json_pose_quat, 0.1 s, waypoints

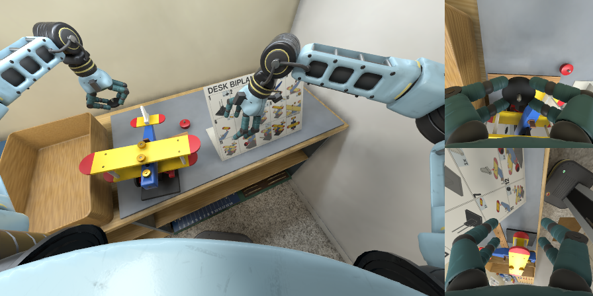R 453 -12 230, 0 32 -95, -91 -39 -13, 67, tips 18 -40 131, 19 43 131, -19 42 131, -19 -42 131. L 536 430 200, 2 -8 -100, 55 -83 8, 26, tips 19 21 108, 19 -21 109, -19 -22 109, -19 22 109. Base. Head 5 57. Camera 124 7 602, 54 4 -84, 8 -100 0
{"right": {"position": [0.453, -0.012, 0.230], "rotation": [0.136, -0.830, 0.534, 0.090], "gripper": 0.067, "thumb": [0.018, -0.040, 0.131], "index": [0.019, 0.043, 0.131], "middle": [-0.019, 0.042, 0.131], "ring": [-0.019, -0.042, 0.131]}, "left": {"position": [0.536, 0.430, 0.200], "rotation": [0.042, 0.957, 0.288, -0.004], "gripper": 0.026, "thumb": [0.019, 0.021, 0.108], "index": [0.019, -0.021, 0.109], "middle": [-0.019, -0.022, 0.109], "ring": [-0.019, 0.022, 0.109]}, "base": [0.000, 0.000, 0.000], "head": [0.079, 0.998]}

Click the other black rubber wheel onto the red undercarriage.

{"right": {"position": [0.464, -0.021, 0.270], "rotation": [0.196, -0.708, 0.651, 0.190], "gripper": 0.046, "thumb": [0.018, -0.032, 0.131], "index": [0.019, 0.031, 0.131], "middle": [-0.019, 0.031, 0.131], "ring": [-0.019, -0.030, 0.131]}, "left": {"position": [0.536, 0.420, 0.310], "rotation": [0.042, 0.957, 0.288, -0.008], "gripper": 0.011, "thumb": [0.019, 0.012, 0.104], "index": [0.019, -0.004, 0.097], "middle": [-0.019, -0.004, 0.096], "ring": [-0.019, 0.003, 0.094]}, "head": [0.071, 0.997]}
